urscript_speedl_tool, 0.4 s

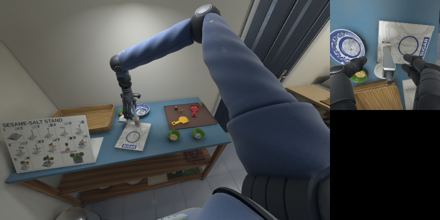R -245 539 614, -1 100 -1, -12 -1 -99, 96, tips 0 -60 176, 15 59 178, -15 58 178. Base. Head -22 40. Camera 702, 0 65 76, 100 0 0

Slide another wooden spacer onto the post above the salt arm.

speedl(in_tool([0.255, -0.075, -0.053, 0.10, -0.06, 0.29]), a=5)
rq_move(93)
set_thumb([0.000, 0.000, 0.000])
set_index([0.000, 0.000, 0.000])
set_middle([0.000, 0.000, 0.000])
set_base([0.000, 0.000, 0.000])
set_head([0.00, 0.00])
